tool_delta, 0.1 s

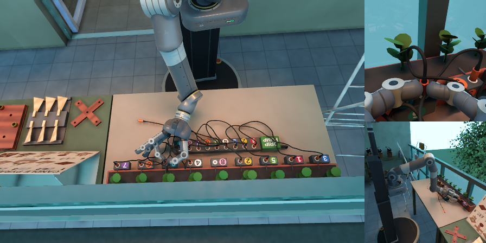R -126 903 243, -37 25 -89, -92 -2 38, 4, tips 0 -16 159, 30 108 170, 0 11 161, -30 95 176. Base. Camera 1009, -6 91 41, 100 7 0

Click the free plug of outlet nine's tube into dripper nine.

R493501502500500500496t500519487i500500500m500472481 B500500500
